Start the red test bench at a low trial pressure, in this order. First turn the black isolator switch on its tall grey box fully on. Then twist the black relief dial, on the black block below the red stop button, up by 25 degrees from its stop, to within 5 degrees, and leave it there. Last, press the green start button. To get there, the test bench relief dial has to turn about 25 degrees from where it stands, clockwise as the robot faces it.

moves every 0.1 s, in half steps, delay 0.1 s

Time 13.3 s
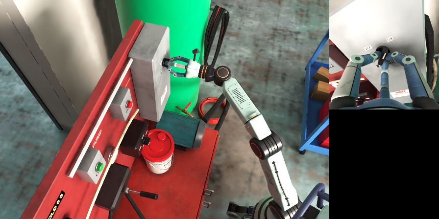C558 R496745468405500531518582555009t500484647i509506644m491508644e597769375

hold
Rt500511495
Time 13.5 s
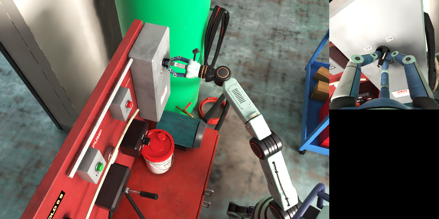C558 R496745468405500531518582554010t500484646i510506644m492508644e597769375

Rt500509496i500498500m499494499
Rt500503499i500499500m500498500
R504500501t500499500i501501500m499500500
Rt500497500i503501500m497501500
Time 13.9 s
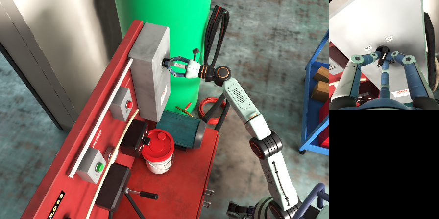C558 R497745468405500531518582554010t500484647i510506644m492508644e597769375

Rt500495500i505502500m495502500
Rt500487499i513507501m484507501
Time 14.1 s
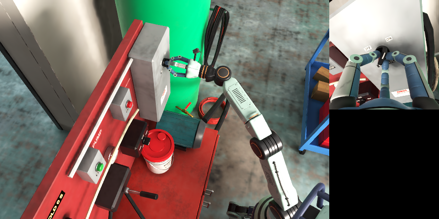C558 R497745468405500531518582554014t500481647i511506644m490509644e597768375

Ri513507502m485506502
Rt500493500i510506502
